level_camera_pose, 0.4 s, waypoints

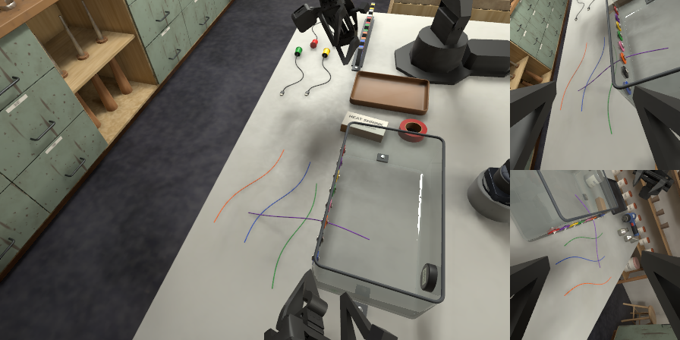R 147 370 588, -13 36 -92, -48 -84 -25, 66. L 52 373 104, 1 45 89, 75 59 -30, 55. Camera 561, -6 79 61, 100 8 0
R537592397487536408452416475066 L513593276501545589575559470055

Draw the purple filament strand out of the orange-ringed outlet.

R535595394495548412510413452066 L509598283515558580525576440048
